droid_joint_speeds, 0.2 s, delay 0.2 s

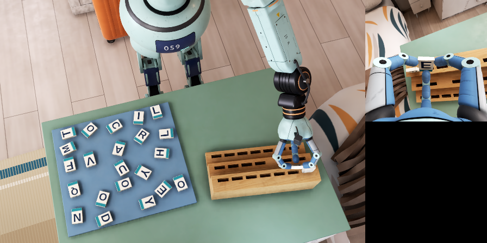R joints -24 40 96 -102 23 -102, 667 205 157, 74 -6 -67, -54 -65 -53, 29, tips 0 -26 133, 22 13 133, -14 8 129. Torso joints 316. Base. Camera 939 -200 1291, -39 10 -91, 26 97 0

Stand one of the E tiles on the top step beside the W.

[0.00, 0.02, -0.01, -0.04, 0.00, 0.04, 0.90, 0.000, 0.000, 0.000, 0.000, 0.000, 0.000, 0.000, 0.000, 0.000, 0.000, 0.000, 0.000, 0.00]
